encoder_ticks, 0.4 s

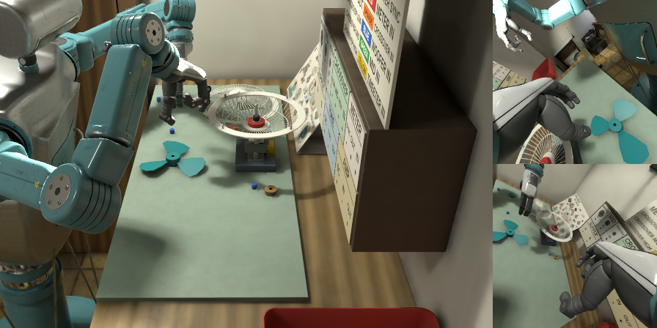R joints 113 44 -49 107 98 -98 23, 468 -164 1145, 0 0 -100, 71 71 0, 40, tips 15 9 115, 15 84 117, 6 44 74. L joints 103 63 -64 121 118 -78 -24, 408 184 1011, 1 0 -100, -7 100 0, 50, tips 15 -14 125, 24 -79 126, 7 -79 126. Torso joints 191. Base. Camera 573 -1144 1671, 1 84 -54, 100 -1 1
3339,2552,1485,3266,3163,933,2305,40,15,9,115,15,84,117,6,44,74,3216,2768,1320,3426,3394,1165,1770,50,15,-14,125,24,-79,126,7,-79,126,191,0,0,2048

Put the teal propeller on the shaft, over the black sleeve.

3339,2553,1485,3266,3163,933,2305,39,15,9,115,15,84,117,6,44,74,3099,2801,1294,3495,3350,1227,1660,50,15,-14,125,24,-79,126,6,-79,126,191,0,0,2048
